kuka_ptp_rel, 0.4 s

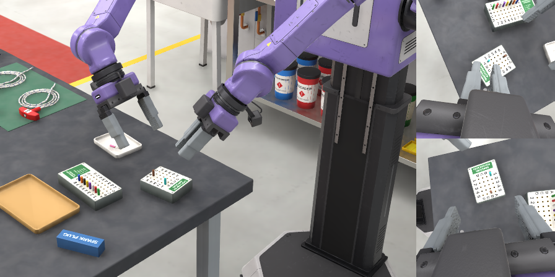R joints 110 31 44 66 144 70 77, 622 -161 960, -1 60 -80, 100 -5 -5, 87. L joints 130 -5 28 90 -25 -6 7, 615 -37 967, 50 -42 -76, -60 -80 5, 18. Torso joints 760. Camera 1520 756 1702, -67 -54 -51, -64 77 1

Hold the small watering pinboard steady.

R: PTP_REL {A1 -6.99, A2 -1.65, A3 5.08, A4 -4.24, A5 -2.86, A6 -0.40, A7 -2.78}
L: PTP_REL {A1 -8.74, A2 0.39, A3 0.66, A4 -4.71, A5 -7.35, A6 9.26, A7 -7.04}
